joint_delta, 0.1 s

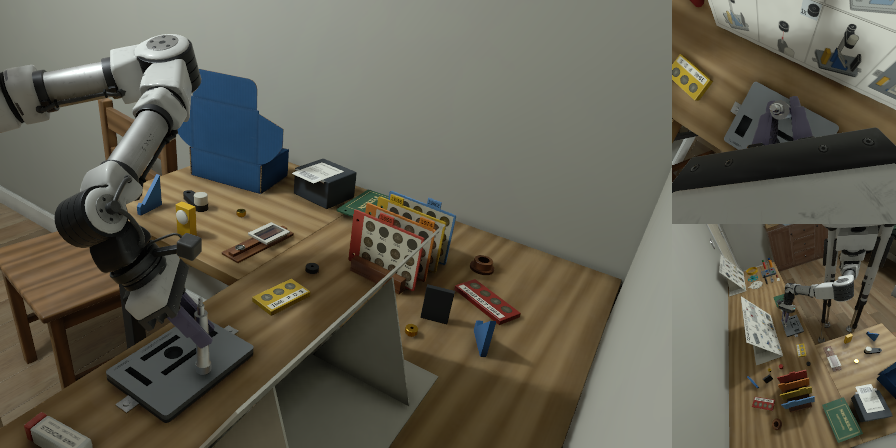R joints -5 104 102 124 119 82 -111, 600 -354 91, 56 -13 -82, -22 -98 0, 17. Torso joints 620. Base. Camera 552 -964 606, 32 82 -48, 95 -31 9

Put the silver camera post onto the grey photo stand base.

R500498502501503498498521
